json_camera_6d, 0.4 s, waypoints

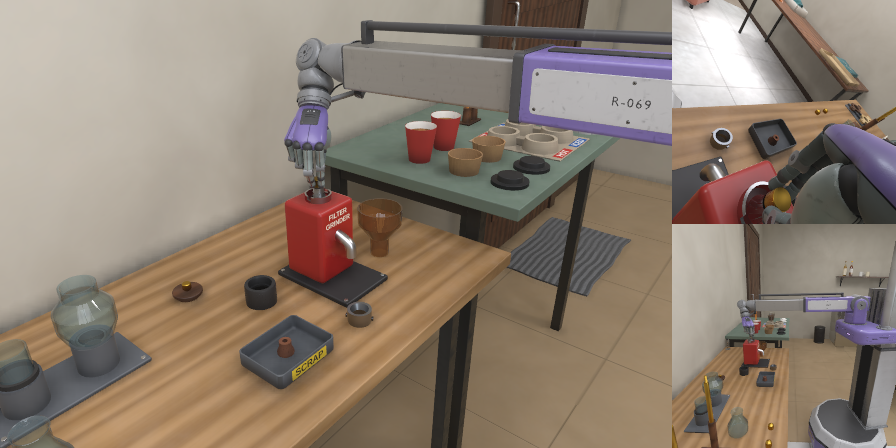R -35 -86 1064, 2 89 45, -17 45 -88, 12, tips 16 33 121, 24 60 122, 6 60 122, -8 29 64, -17 31 56. Base. Camera 620, -3 -89 -46
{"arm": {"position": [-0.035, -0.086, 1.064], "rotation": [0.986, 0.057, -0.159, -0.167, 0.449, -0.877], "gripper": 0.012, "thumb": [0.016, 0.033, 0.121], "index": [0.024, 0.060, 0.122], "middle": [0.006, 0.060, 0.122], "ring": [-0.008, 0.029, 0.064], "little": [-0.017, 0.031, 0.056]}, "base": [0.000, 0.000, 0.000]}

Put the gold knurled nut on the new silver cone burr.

{"arm": {"position": [-0.034, -0.085, 1.065], "rotation": [0.850, 0.223, -0.477, -0.527, 0.396, -0.752], "gripper": 0.000, "thumb": [0.016, 0.049, 0.115], "index": [0.022, 0.054, 0.120], "middle": [0.006, 0.052, 0.119], "ring": [-0.008, 0.029, 0.062], "little": [-0.016, 0.031, 0.058]}, "base": [0.000, 0.000, 0.000]}
